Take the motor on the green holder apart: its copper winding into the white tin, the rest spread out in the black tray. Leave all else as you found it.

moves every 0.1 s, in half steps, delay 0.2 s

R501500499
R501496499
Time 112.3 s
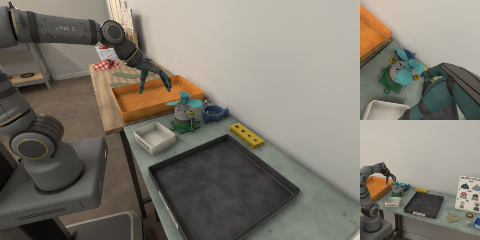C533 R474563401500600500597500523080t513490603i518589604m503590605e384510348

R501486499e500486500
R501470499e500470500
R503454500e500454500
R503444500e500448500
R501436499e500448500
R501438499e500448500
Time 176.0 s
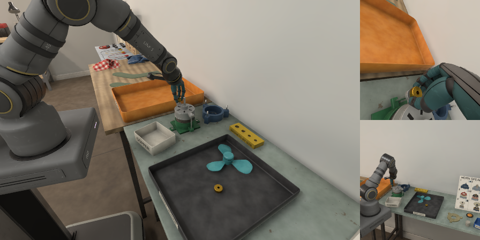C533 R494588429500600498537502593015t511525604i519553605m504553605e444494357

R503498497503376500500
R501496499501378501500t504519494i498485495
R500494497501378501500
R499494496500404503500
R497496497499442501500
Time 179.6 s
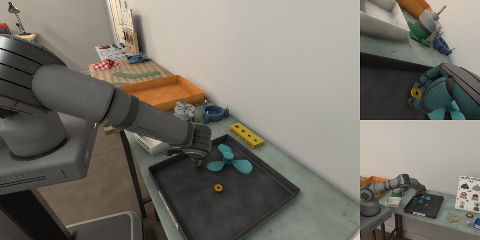C533 R510610355499600500527500596017t512523604i519553606m503552605e445518309

hold
R500500503
hold
hold
hold
hold
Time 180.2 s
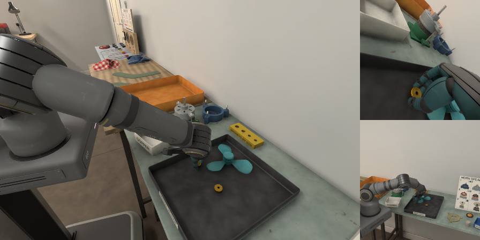C533 R510610355499600500527500596017t513523604i519553606m503552606e445518309

Rt501505499i499496499
R500502500t499500500i500499500m500499500
Rt500499500i500501500m500501500
R500494500t500498500i500502500m500502500
R500468500t500498500i500503500m500503500
R500438506500502500500t500497500i500503500m500504500
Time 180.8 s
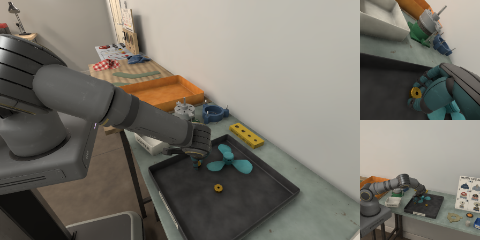C533 R510610355499600500527500596019t512521605i519554606m503553606e445518309

R496418534500514500500t500493500i500509500m500510500
R491414566500526500500t500490500i500512500m500513500
R485424600500538500500t501493500
R482436620500546500500
R480446630500550500500i499502500
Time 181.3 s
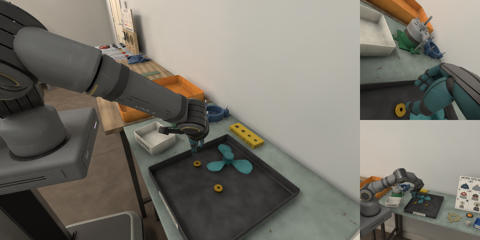C533 R509596362500600500537500593038t512513605i519564606m503564606e442508312

R481448631500552500500
R481450631500552500500
R481450631500552500500
R483456621501548499500
R486460610501544499500e450470633
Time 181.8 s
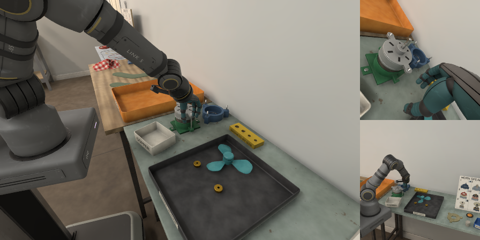C533 R505584390499600499569501573044t513511605i518568606m503568606e438489334

R486478599501538499500
R488502586501534499500
R490526568501526499500
R493544539
R498546516
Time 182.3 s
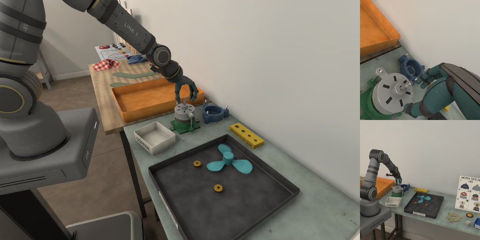C533 R501580412499600500587501548044t513511605i518568606m503568606e429483364

R500542503
R500530500
hold
hold
hold
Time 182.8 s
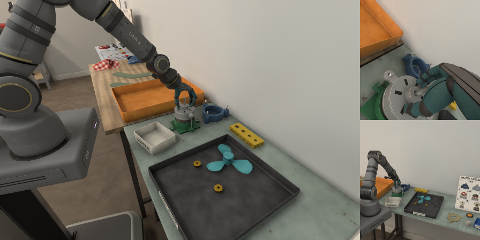C533 R501588416500600500589500545044t513511605i518568606m503568606e429487374

hold
hold
hold
R500500497
R502500496
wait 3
Rt500503500i500498500m500496500
Rt500506500i500495500m500494500
Ri500494500
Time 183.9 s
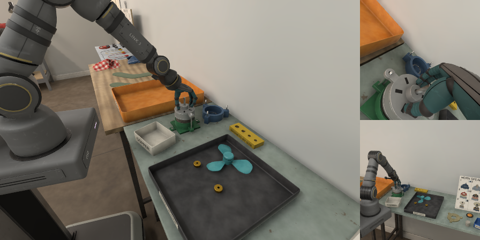C533 R501589416500600500589500545044t513511605i518568606m503568606e430487374

Rt500505500i500493500m500494500
Rt500504500i500492500m500494500
Rt500504500i500492500m500494500
Rt499504499i500492499m500494499
Rt499505500i500496499m500494500
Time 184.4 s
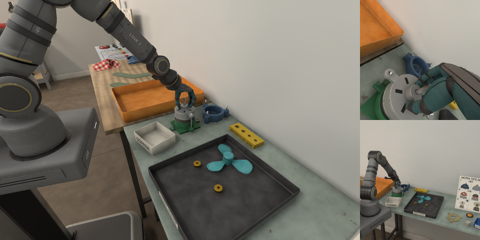C533 R501589416500600500589500545030t513517605i518560606m503560606e430487374

Rt499500500i500498499m500494500
Rm500495500
Rt501505499i500494499m500499499
Rt501512497i500491498m500498498
Rt502518495i499487496m501496497
hold
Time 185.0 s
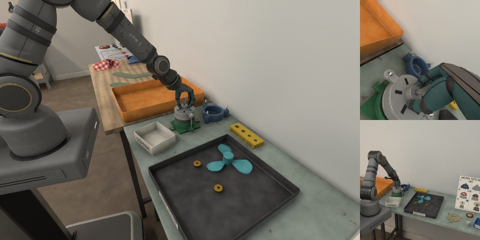C533 R501589416500600500589500545023t512519605i518556606m503553606e430487374

R500496500t502517496i499486496m500494498
R500480500
R500460500
R500436497t503517495
R499422499
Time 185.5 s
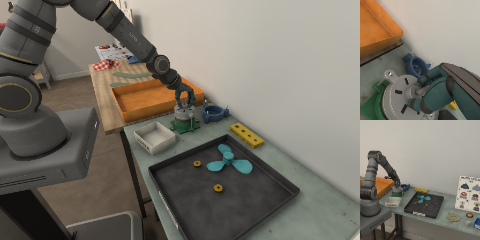C533 R501587416500600500589500545020t512521604i518554606m503552605e430487373

R500416497
R502414496
R499412482500496500500
R498418460500490500500
R493452423500476500500
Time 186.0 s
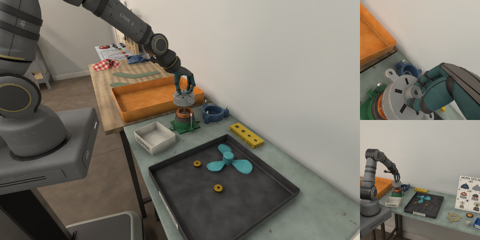C533 R501571415500600500589500545019t513521604i518554606m503552605e423482368

R491492389500466500500
R489528370500460500500
R489544364500460500500
R487554365500460500500
R490556365500460500500
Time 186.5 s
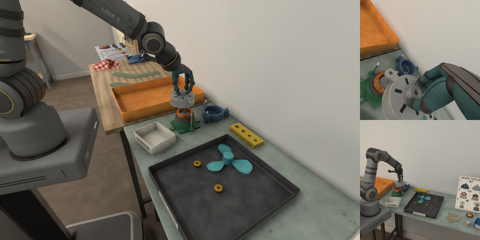C533 R499565399500600500580500560019t513521604i518554606m503552605e419477354

R489558367500458500500
R489558367500458500500
R487558365500460500500
R487556368499460499500
R489556375499462499500
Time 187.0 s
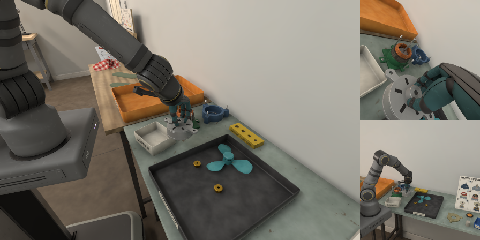C533 R496578367500600500556500583019t513521604i518554606m503552605e425480340

R488554387499464501500
R489554405499470501500
R492556425499478501500
R495554452500486500500
R499552476
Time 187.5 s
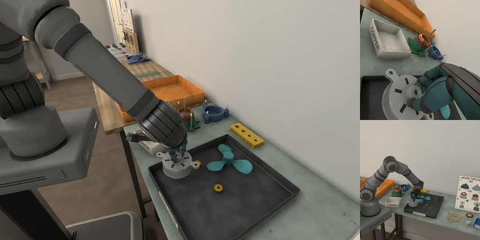C533 R494591342500600500532500595019t513521604i518554606m503552605e432489326

R500542492e521524491
R500530500
R501516501
hold
hold
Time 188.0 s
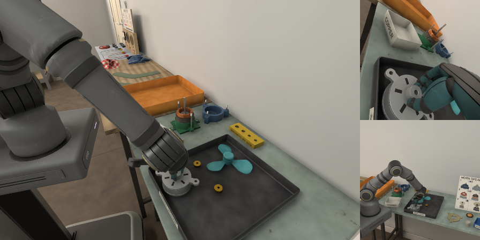C533 R493601337500600500527500596019t513521604i518554606m503552605e438496320

hold
Rt500517495m501496498
hold
R499498501
hold
hold
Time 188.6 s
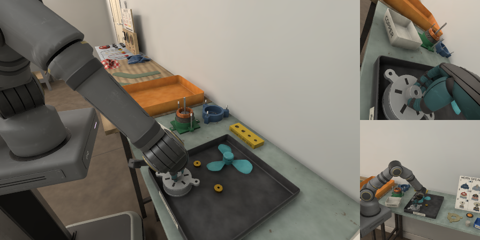C533 R494601337500600500528500596019t512521604i518554606m503552605e438496320

hold
R501500501t502512497i499490497m500497499
R500502500t501504499i500496499m500499500
Rt500499500i500501500m500501500
R500494500t500499500m500502500
R501466501t500499500i500502500m500502500
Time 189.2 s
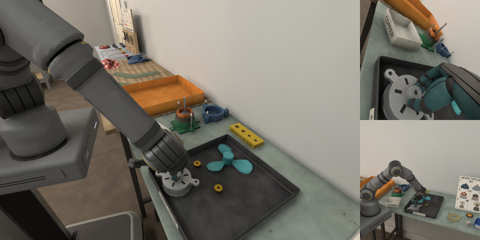C533 R493601338500600500528500596021t512520604i518555606m503553605e438496320

R503438509500502500500t500498500i500502500m500503500
R505426540503516503500t500495500i500507500m500507500
R507432577507530507500t500490500i500512499m500512500
R512452611511544512500t501486500i500515499m500516500
R515470629515550513500t501484500i499517499m500518500
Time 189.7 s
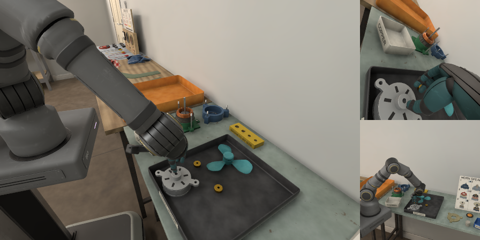C533 R494592341499600501532499595030t512517605i518560606m503558605e435491324

R515484638515554513500t501482500i499517500m500519500
R514488639515556513500t500484499i499514500m500517500
R514488639515556513500t500491499i500510499
R514486639515556513500
R514488639515556513500
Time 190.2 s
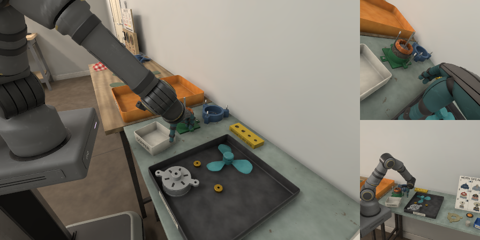C533 R497586370492599513566496575079t513493604i517585606m503584606e432485334

R515488638515556513500
R511496633512554513500e540528498
R511502625512550513500e559552472
R510512606513542510500e570566469
R514522584511536506500e568568485
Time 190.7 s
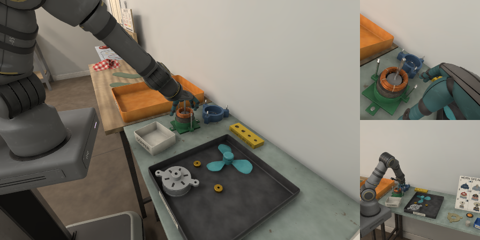C533 R499584401490596527591498541080t512491604i518585606m503587605e435486341

R510536554507524502500e557562496
R505548528e547558494
R503546509
R501536501
R501522499
